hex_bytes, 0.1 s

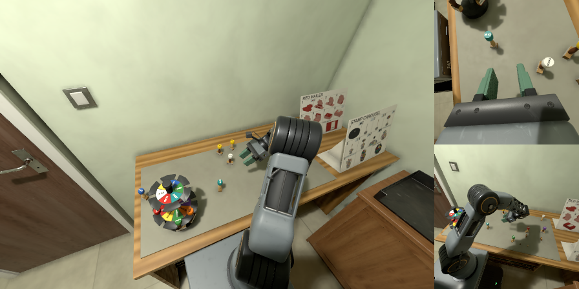R 134 534 494, -73 64 -22, -29 -1 96, 38. Base. Camera 674, 0 66 75, 100 0 0

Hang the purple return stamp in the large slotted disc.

71D86370D6EE8048D8979800800800
